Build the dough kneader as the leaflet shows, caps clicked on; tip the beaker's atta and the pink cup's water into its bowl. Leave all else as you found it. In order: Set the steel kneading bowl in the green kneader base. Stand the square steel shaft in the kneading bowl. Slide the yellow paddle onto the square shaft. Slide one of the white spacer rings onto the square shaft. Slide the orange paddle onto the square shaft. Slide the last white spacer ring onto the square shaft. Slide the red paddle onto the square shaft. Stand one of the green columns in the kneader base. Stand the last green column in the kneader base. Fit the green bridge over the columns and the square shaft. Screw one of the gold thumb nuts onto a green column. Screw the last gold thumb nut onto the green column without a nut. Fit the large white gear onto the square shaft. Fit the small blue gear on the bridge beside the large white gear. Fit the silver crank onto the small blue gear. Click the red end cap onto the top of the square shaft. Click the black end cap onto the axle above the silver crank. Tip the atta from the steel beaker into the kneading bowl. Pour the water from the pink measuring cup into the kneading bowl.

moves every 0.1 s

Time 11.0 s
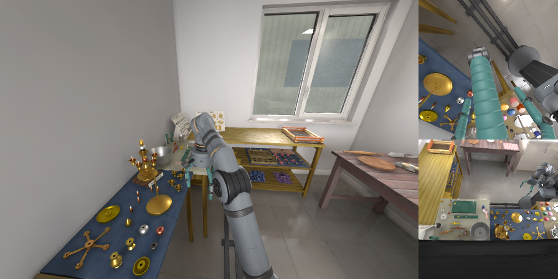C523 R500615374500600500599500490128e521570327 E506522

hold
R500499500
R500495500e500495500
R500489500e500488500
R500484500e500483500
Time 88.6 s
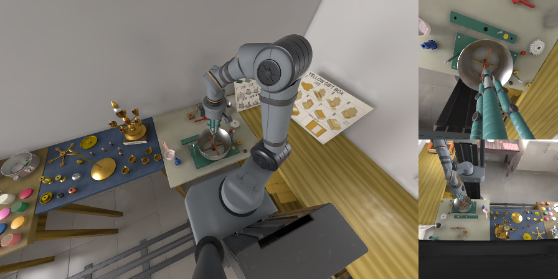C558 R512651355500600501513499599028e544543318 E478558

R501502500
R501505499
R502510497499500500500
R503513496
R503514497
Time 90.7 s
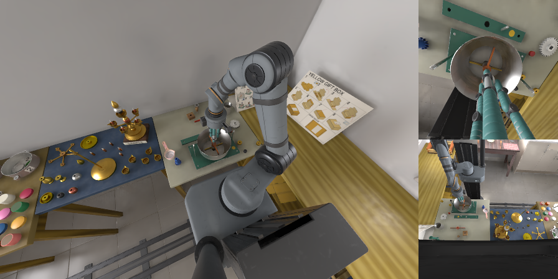C558 R513667354500600500513500599028e539549325 E478558

R500521500
R500522500
R500521500
R499520500
R500517500
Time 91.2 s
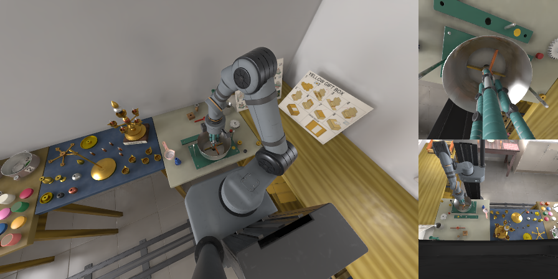C558 R513679354500600500513500599028e533555330 E478558

R500512500
R500506500
R500503500
hold
hold
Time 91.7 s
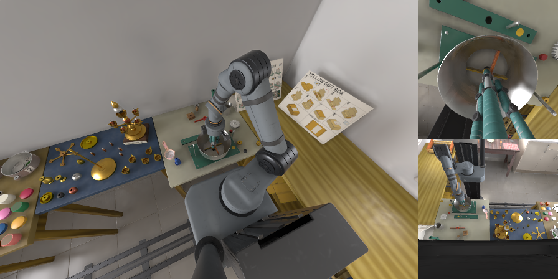C558 R513682354500600500513500599028e532557332 E478558

R500502500500500500514
hold
hold
hold
R500499500
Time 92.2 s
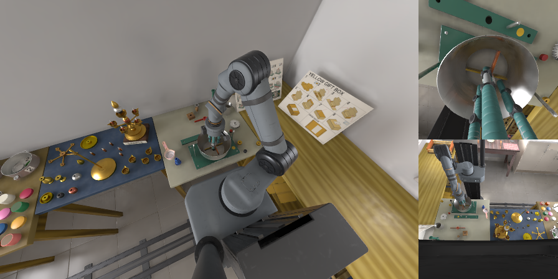C558 R513683354500600500513500599042e532557332 E478558

hold
R500498500
R500495500
R500488500
R500477500
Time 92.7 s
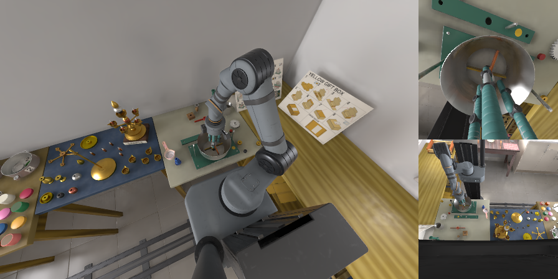C558 R513679354500600500513500599042e533555331 E478558

R500466501
R500458502
R498459508499502500503
R496465519499505500500
R493479532500507499500
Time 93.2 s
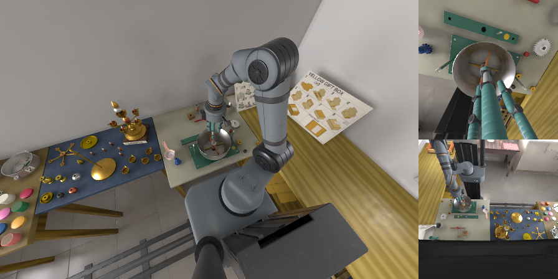C558 R512659360499600500518500598045e541547324 E478558

R489496542500509499500
R488512549500510500500
R488522551501511500500
R488526551501511500500
R488528550501511500500e482532540
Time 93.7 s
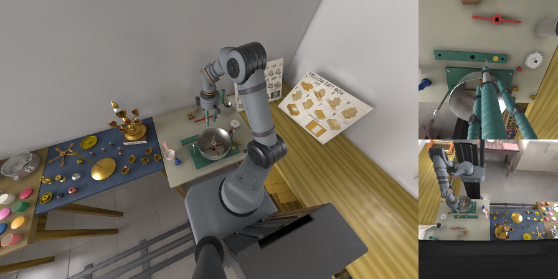C558 R506667385500600499537501593045e531556343 E478558

R488530550502511500500e484537538
R489531550502511500500e484537537
R489531549502510500500
R489531548502510500500
R490527543502509500500
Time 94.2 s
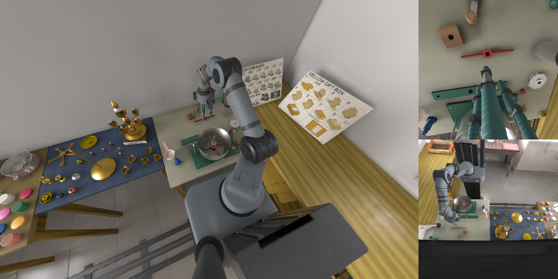C558 R500683411500600499554501584045e522577364 E478558

R492522535502508501500
R494516524502506501500
R496509514
R498504507
hold
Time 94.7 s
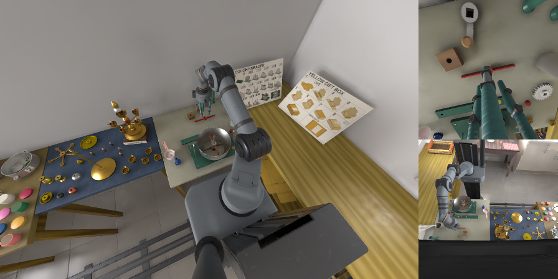C558 R498689420500600500559500580045e518588372 E478558

hold
hold
R500504500500501500500
R500508500
R500514501
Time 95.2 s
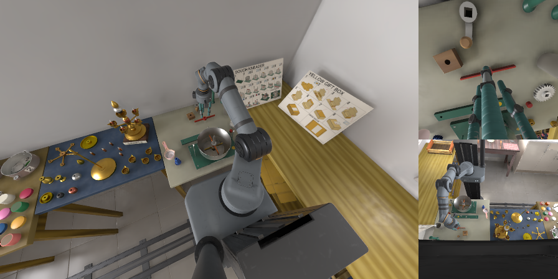C558 R498692420500600500560500580045e518589372 E478558

R501519502
R501521501
R500520500
R499515500
R500511500
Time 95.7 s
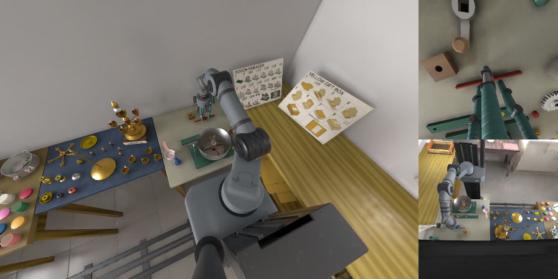C558 R498701421500600500560500580045e517595374 E478558

R500507501
R500504500
hold
hold
R500500500
R500500500500500500475
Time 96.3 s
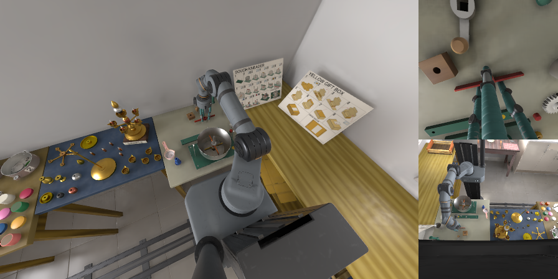C558 R498703421500600501560500580045e517597374 E478558

hold
hold
hold
hold
hold
